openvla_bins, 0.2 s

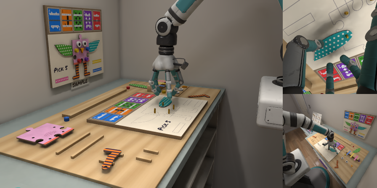R 95 -10 1047, 0 96 27, -97 -7 25, 51, tips 0 -33 146, 111 -36 131, 19 27 147, -20 27 146, -113 -37 129. Base. Camera 336, 0 -96 -27

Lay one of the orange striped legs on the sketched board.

128 127 128 128 128 128 82 128 128 128 128 128 128 128 128 128 128 128 128 128 128 128 128 128 128
